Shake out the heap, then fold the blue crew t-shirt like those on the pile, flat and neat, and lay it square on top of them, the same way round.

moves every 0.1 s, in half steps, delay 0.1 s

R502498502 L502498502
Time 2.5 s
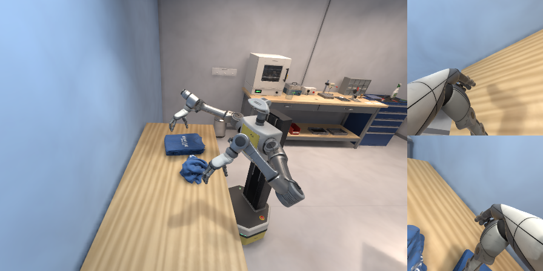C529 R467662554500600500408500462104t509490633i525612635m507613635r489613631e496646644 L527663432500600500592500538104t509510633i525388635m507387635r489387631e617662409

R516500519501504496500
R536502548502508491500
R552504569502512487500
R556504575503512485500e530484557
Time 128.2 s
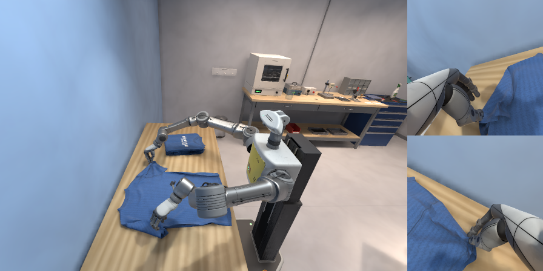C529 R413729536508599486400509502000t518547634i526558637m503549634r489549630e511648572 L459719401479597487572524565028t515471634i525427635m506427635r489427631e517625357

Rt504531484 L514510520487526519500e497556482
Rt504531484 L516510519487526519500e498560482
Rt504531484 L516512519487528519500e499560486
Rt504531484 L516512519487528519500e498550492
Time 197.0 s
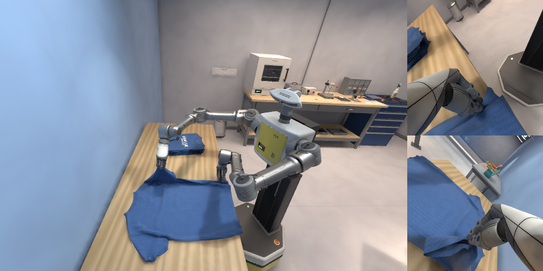C529 R448693481486599499507500400000t518546635i526551635m507557637r489552631e504641576 L551731497503591458506458409000t517459636i526445636m507446637r489449632e563658410

Rt504534483 L504470509t505463482i494520491m499513493
Rt504534483 L504466511t505464483
Rt504534483 L504470511t505464483
Rt504534483 L503482505t505464482
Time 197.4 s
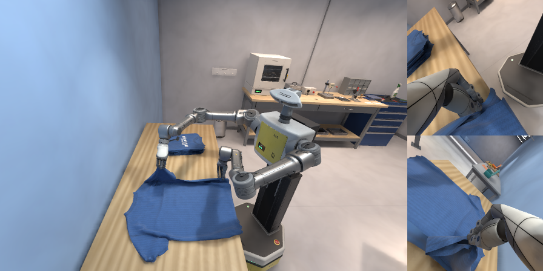C529 R448693481486599499507500400000t518546635i526551635m507557637r489552631e504641576 L551725499503591458506458409000t517458635i526447635m509446637r489449632e561654412

Rt504534483 L504494501t505464482
Rt504534483 Lt505464482
Rt504534483 Lt505464483
Rt504534483 Lt505464483
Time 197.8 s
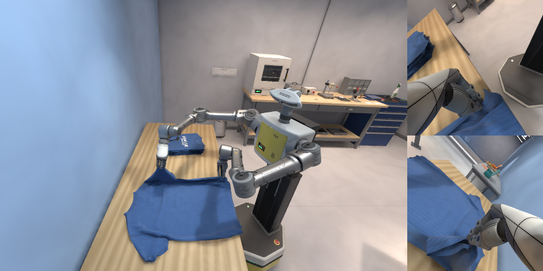C529 R448693481486599499507500400000t518546635i526551635m507557637r489552631e504641576 L551724500503591458506458409000t517458635i526447635m509446637r489449632e561654412

Rt504534483 Lt505464483
Rt504534483 Lt505464483
Rt504534483 Lt505464483
Rt504534483 Lt505464483
Rt504534483 Lt505464483
Rt504534483 Lt505464483
Rt504534483 Lt505464483
Rt504534483 Lt505464483
Rt504534483 Lt505464483
Rt504534483 Lt505464483
Rt504534483 Lt505464483
Rt504534483 Lt505464483
Rt504534483 Lt505464483
Rt504534483 Lt505464483
Rt504534483 Lt505464483
Rt504534483 Lt505464483
Rt504534483 Lt505464483
Rt504534483 Lt505464483
R504496497t504534483 L504490497t505464483
R505494493t504534483 L505474497t505464483
R505494483t504534483 L506466489t505464483
R506498468501500504500t504534483 L507470474506500501500t505464483
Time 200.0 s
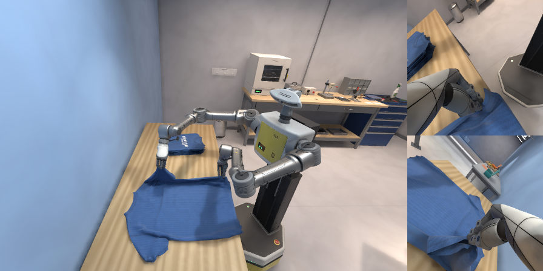C529 R448693480486599499507500400000t518546635i526551635m507557637r489552631e504641575 L551722499503591458506458409000t517458635i526447635m509446637r489449632e561653412

R506502458t504534483 L507478462513500502500t505464483e522488445
R507504454499500506500t504534483 L508482458515500501500t505464483e528492437
R507502454499500506500t504534483 L508482458512500500500t505464483
R508502458499500506500t504534483e493500465 L508484460512500500500t505464483
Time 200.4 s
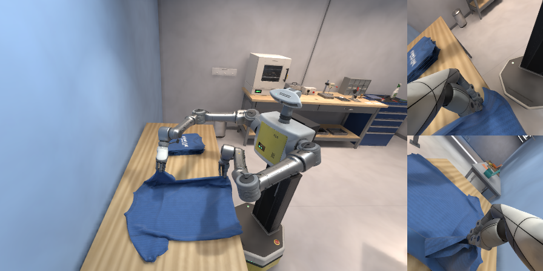C529 R449694472483599499507500400000t518546635i526551635m507557637r489552631e503642568 L552717492502594466506465406000t517458635i526447635m509446637r489449632e566650399

R508506460t504534483 L507488464510500500500t505464482
R508510460499500504500t504534483 L508496466510500500500t505464482
R506514460499500504500t504534483 L504502469508500500500t505464482
R504516460499500506500t504534483 L504504471508500500500t505464482
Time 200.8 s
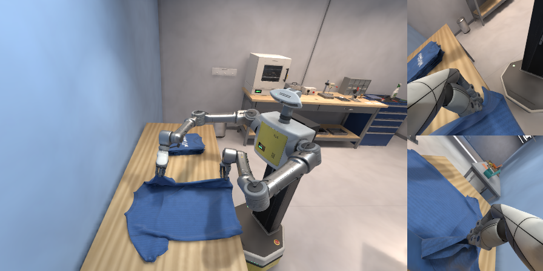C529 R450696463481598499507500400000t518546635i526551635m507557637r489552631e502643562 L553715485502596473506473404000t517458635i526447635m509446637r489449632e573650389

R506516460t504534483 L504504471508500500500t505464483
R508514460499500504500t504534483 L505504473508498500500t505464483
R507514462499500504500t504534483 L505506473508498500500t505464482
R507516462499500504500t504534483 L504506471508500500500t505464482
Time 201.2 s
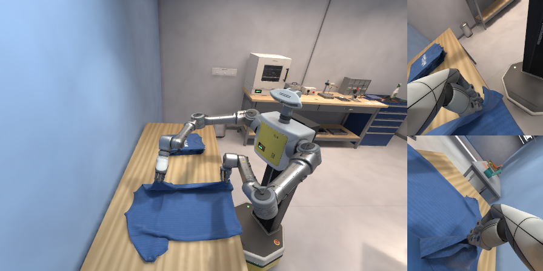C529 R450699456478598499507500400000t518546635i526551635m507557637r489552631e502645557 L554716480502598478507478403000t517458635i526447635m509446637r489449632e577651383

R506512468501500504500t504534483 L504504477506500501500t505464482
R505506483t504534483 L504500487t505464482
Rt504534483 Lt505464482
Rt504534483 Lt505464482
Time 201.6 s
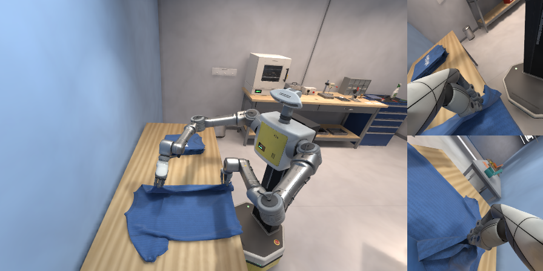C529 R451702449476597499507501400000t518546635i526551635m507557637r489552631e502647551 L554717475501598483507483402000t517458635i526447635m509447637r489449632e583652378

Rt504534483 Lt505464482
Rt504534483 Lt505464482
Rt504534483 L502500500t505464482
Rt504534483 Lt505464482
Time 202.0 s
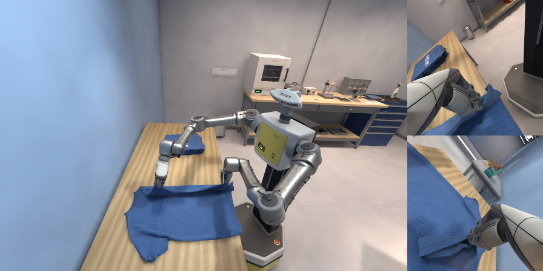C529 R451702450476597499507500400000t518546635i526551635m507557637r489552631e502647551 L554717475502598482507482402000t517458635i526447635m509447637r489449632e582652378

Rt504534483 Lt505464482
Rt504534483 Lt505464482
Rt504534483 Lt505464482
Rt504534483 Lt505464482
Rt504534483 Lt505464482
Rt504534483 Lt505464482
Rt504534483 Lt505464482
R504500497t504534483 L504500497502500502500t505464482
R504510487498500502500t504534483 L505504493504500501500t505464482
R504520477499500504500t504534483 L504508487504500501500t505464482
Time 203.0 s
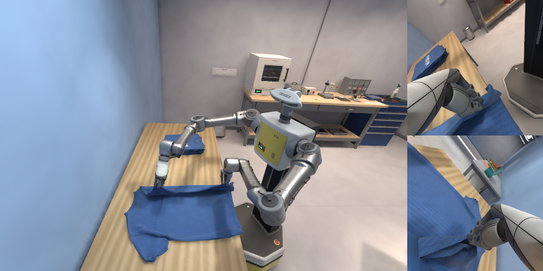C529 R450702449476597498507500400000t518546635i526551635m507557637r489552631e502647551 L554717475501599483507483402000t517458635i526447635m509447637r489449632e583652378

R504526471t504534483 L503510483506500501500t505464482
R504524471501500504500t504534483 L504510481506500501500t505464482
R503524473499500506500t504534483 L505510483506500501500t505464482
R505524473499500506500t504534483 L505510485506500499500t505464482
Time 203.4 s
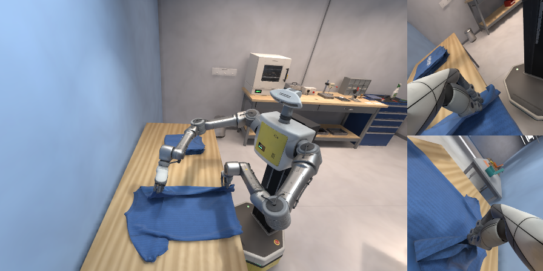C529 R451709443473596498507500400000t518546635i526551635m507557637r489552631e503651545 L554720472501599488507488401000t517458635i526447635m509447637r489449632e588654374

R503524475499500504500t504534483 L505510485506500499500t505464482
R503522473499500504500t504534483 L505508483504500501500t505464482
R503524473499500506500t504534483 L503508483504500501500t505464482
R505524473t504534483 L503510485506500501500t505464482
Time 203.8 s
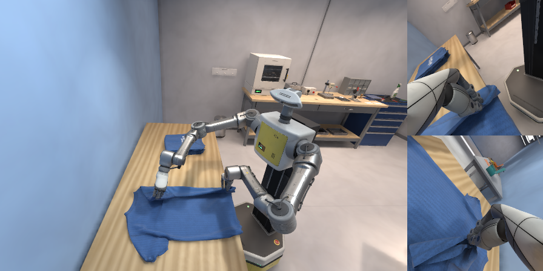C529 R450714437470595498507500400000t518546635i526551635m507557637r489552631e504655539 L555722468501600491507491401000t517458635i526447635m509447637r489449632e593655371

R504528479501500504500t504534483 L504516487506500501500t505464482
R503528483t504534483 L504518487504500501500t505464482
R503530485499500504500t504534483 L504518489504500501500t505464482
R501530485t504534483 L504518489504500501500t505464482
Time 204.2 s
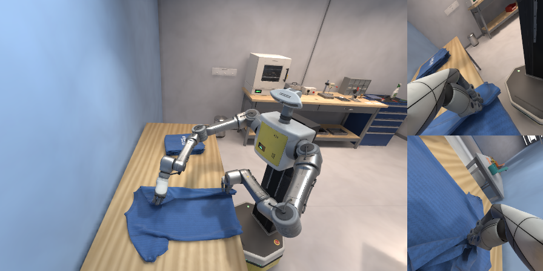C529 R450720433468595498507500400000t518546635i526551635m507557637r489552631e506658534 L555726466500600495507495400000t517458635i526447635m509447637r489449632e597657368

R501532485t504534483 L504520489504500499500t505464482
R501530485499500504500t504534483 L502520489504500499500t505464482
R503532485t504534483 L502520489504500501500t505464482
R502526487t504534483 L502516491504500501500t505464482
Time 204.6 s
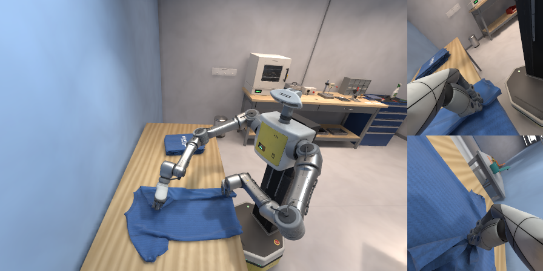C529 R450728429467594498507500400000t518546635i526551635m507557637r489552631e509662528 L555730463500600499507499400000t517458635i526447635m509447637r489449632e600659367

R503514493t504534483 L503508495t505464482
Rt504534483 Lt505464482
Rt504534483 Lt505464482
Rt504534483 Lt505464482
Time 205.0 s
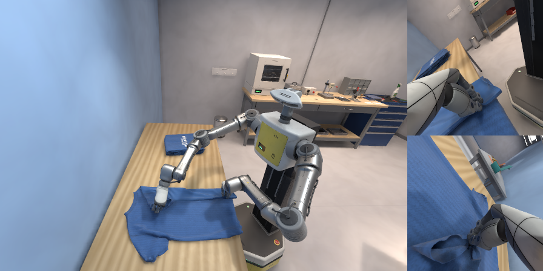C529 R450730428466594498507500400000t518546635i526551635m507557637r489552631e510663527 L555731462500600500507500400000t517458635i526447635m509447636r489449632e601660367

Rt504534483 Lt505464482
Rt504534483 Lt505464482
R503496504t504534483 L500498502t505464482
Rt504534483 Lt505464482
R501498504t504534483 Lt505464482
Rt504534483 Lt505464482
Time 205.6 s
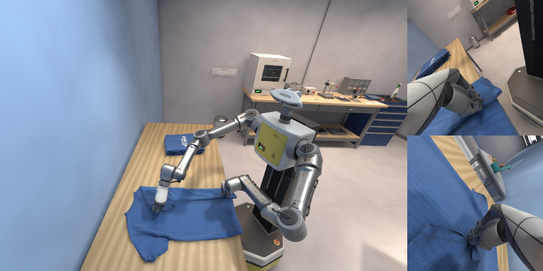C529 R450730428466594498507500400000t518546635i526551635m507557637r489552631e509663527 L555731462500600500507500400000t517458635i526447635m509447636r489449632e601659367

Rt504534483 Lt505464482
R504496501t504534483 Lt505464482
Rt504534483 Lt505464482
Rt504534483 Lt505464482
Rt504534483 Lt505464482
Rt504534483 Lt505464482
Rt504534483 Lt505464482
Rt504534483 Lt505464482
Rt504534483 Lt505464482
Rt504534483 Lt505464482
Rt504534483 Lt505464482
Rt504534483 Lt505464482
Rt504534483 Lt505464482
Rt504534483 Lt505464482
Rt504534483 Lt505464482
Rt504534483 Lt505464482
R501500504t504534483e500494492 L498500502t505464482
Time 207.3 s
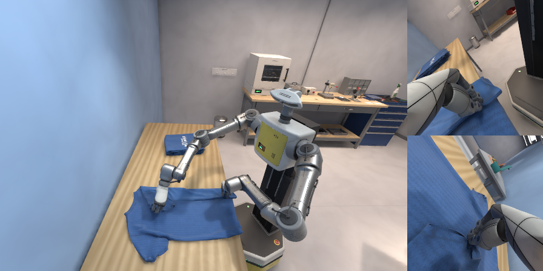C529 R450730428466594498507500400000t518546635i526551635m507557637r489552631e509663527 L555731462500600500507500400000t517458635i526447635m509447636r489449632e601659367

R498504509t504534483 L493502504t505464482
R496506509t504534483 L489504504t505464482
R496510511t504534483 L489504506t505464482
R498506509t504534483 L491504504t505464482
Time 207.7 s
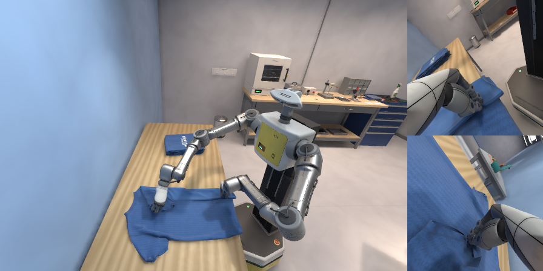C529 R449731430466594498507500400000t518546635i526551635m507557637r489552631e509663527 L553732463500600500507500400000t517458635i526447635m509447636r489449632e599660368

Rt504534483 Lt505464482
Rt504534483 Lt505464482
Rt504534483 Lt505464482
Rt504534483 L502498502t505464482
Rt504533483i494485492m499488493 Lt504465484i494517492m497511494r500499500
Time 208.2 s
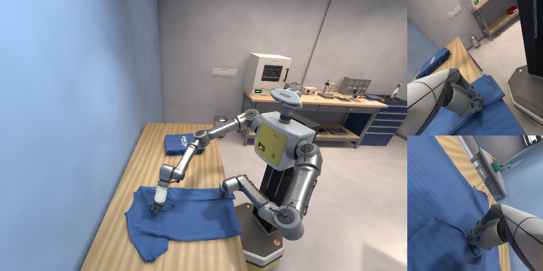C529 R448732430466594498507500400000t518546635i526551635m507557637r489552631e509663527 L552733463500600500507500400000t517458635i526447635m509447636r489449632e599660368

R502496500t502519491i497494497m500497496r500508501 L502498500t502478491i497504498m497502497r500492501
Rt498494499i499511501m500512500r500517501 L502496500t499502498i499488501m499487500r500481501
R504494497t496479500i500522501m500515499r500521501 L502496498t497518499i500481500m500478499r500478500
R504494497t496477501i499523500m499520499r500520500 L502496498t496523500i500480500m499479500r500486499
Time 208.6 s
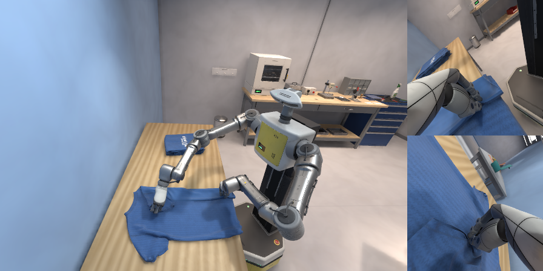C529 R448732430466594498507500400009t517540634i526562636m507567636r489568632e509663526 L552732463500600500507500400010t517461634i525436636m508434636r489431632e599660368

R504494497t497482500m500512499r500511499 L502496498t497517500i499484499m499487499r500491499
R504494499t499493500r500505499 L502494498t499506500i499493500r500494499
R504494499 Li500498500
R504494499i500501500 L502496498t500499500r500498500
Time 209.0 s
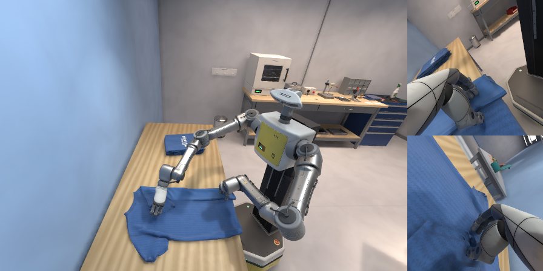C529 R448731429466594498507500400039t514523634i525578635m507579635r489579631e510662526 L552732462500600500507500400041t514478634i525421636m507421635r489422631e599659367

R504494497 L504496497t500499500
R504492497 L504494497
R506484499 L501486496
R506476499 L501478494
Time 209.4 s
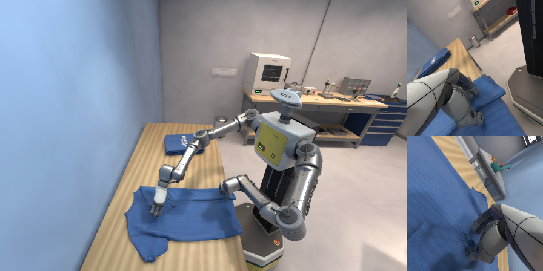C529 R449730428466594498507500400040t514523634i525579635m507579635r489579631e510662525 L553731461500600500507500400040t514477634i525421636m507421635r489421631e600658367

R506472499 L503474493
R506472499 L505474495
R507470496 L503474493
R506466499 L501470496
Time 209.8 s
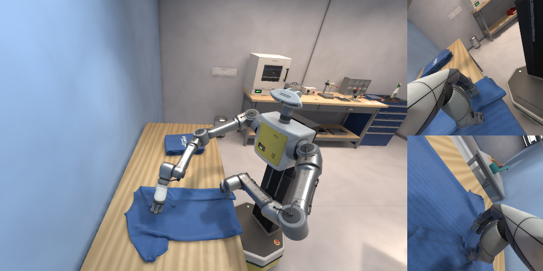C529 R449724427466594498507500400040t514523634i525579635m507579635r489579631e508659526 L553725459500600500507500400040t514477634i525421636m507421635r489421631e601654365

R505452505 L502454502
R505440513 L504436507
R505432517 L504428511
R503438518 L506434511
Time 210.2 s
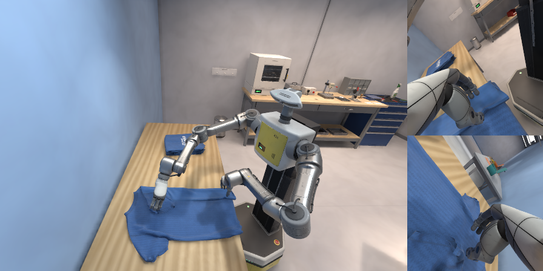C529 R450715428466594498507500400040t514523634i525579635m507579635r489579631e506656530 L553715460500600500507500400040t514477634i525421636m507421635r489421631e600649364

R502462510 L503460505
R503486504
hold
L502500502
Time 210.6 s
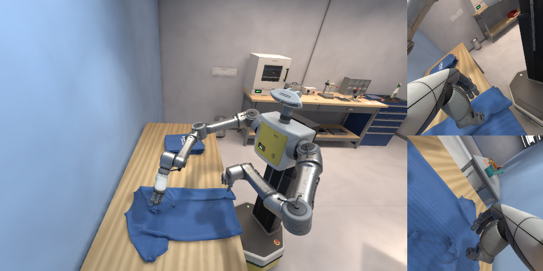C529 R450708430466594497507500400040t514523634i525579635m507579635r489579631e505652533 L553708460500600500507500400040t514477634i525421636m507421635r489421631e599643363

hold
R503496504
R501496506 B501501500
R502498508 B501502500
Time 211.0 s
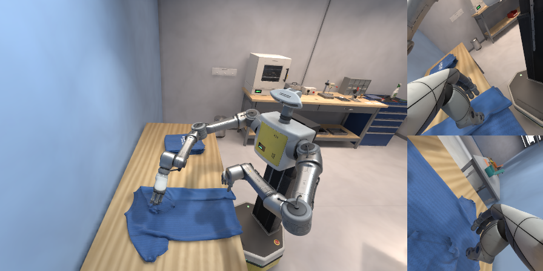C529 R450708430466594497507500400040t514523634i525579635m507579635r489579631e504652533 L553708460500600500507500400040t514477634i525421636m507421635r489421631e599643363

R502500508 B501504500
R502498510 B502505500
R502496512e499494504 B502505500
R501498514 B502505500
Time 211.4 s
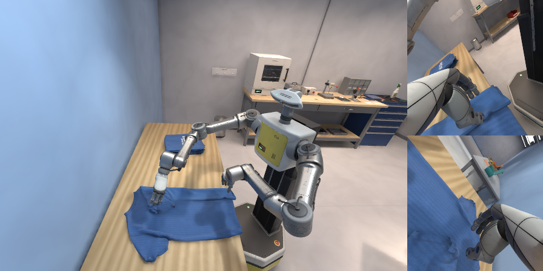C529 R450708430466594498507500400040t514523634i525579635m507579635r489579631e504652533 L553708458500600500507500400040t514477634i525421636m507421635r489421631e599643361

R502498518 B503507500
R502498520 B504508500
R502498518 B504509500
R502498520 B504509500
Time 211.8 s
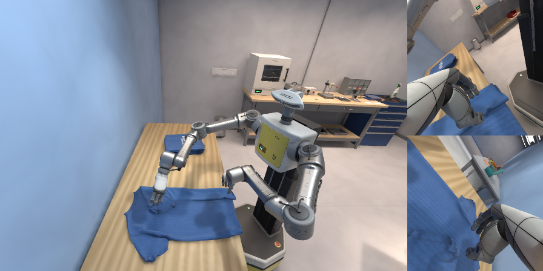C529 R450708430466594497507500400040t514523634i525579635m507579635r489579631e504651534 L553708456500600500507500400040t514477634i525421636m507421635r489421631e599643359

R501498524 B504510500
R499498527 B504511500
R501498526 B505511500
R501498528 B505512500
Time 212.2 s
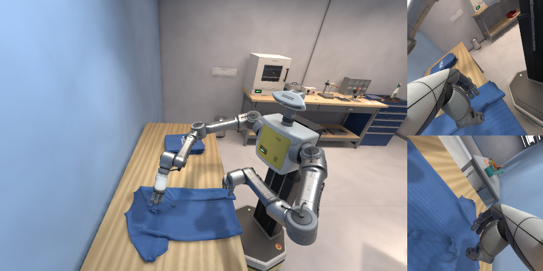C529 R450708430466594497507500400040t514523634i525579635m507579635r489579631e504652534 L554708450500600500507500400040t514477634i525421636m507421635r489421631e600643353

R500498531 B505513500
R500498531 B505513500
R500496531 B506513500
R500500533 B506514500
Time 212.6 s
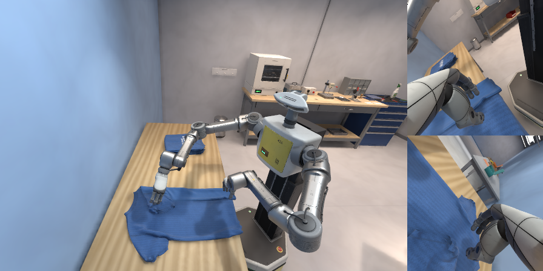C529 R450708430466594497507500400040t514523634i525579635m507579635r489579631e504652534 L554708445500600500507500400040t514477634i525421636m507421635r489421631e600643347

R499500535 B507515500
R503498534 B507516501
R501496535 B507516501
R501498535 B506516500
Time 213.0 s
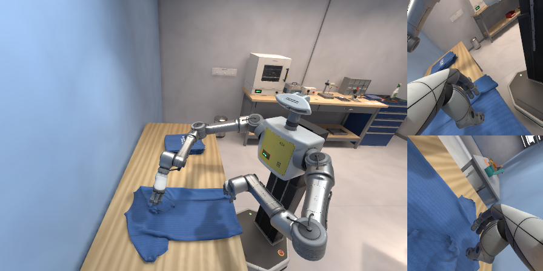C529 R450708430466594497507500400040t514523634i525579635m507579635r489579631e504652534 L554708438500600500507500400040t514477634i525421636m507421635r489421631e600643342

R499498537 B506516500
R501498538 B507516500
R500498539e501492526 B507516500
R499500537e501490524 B507517500
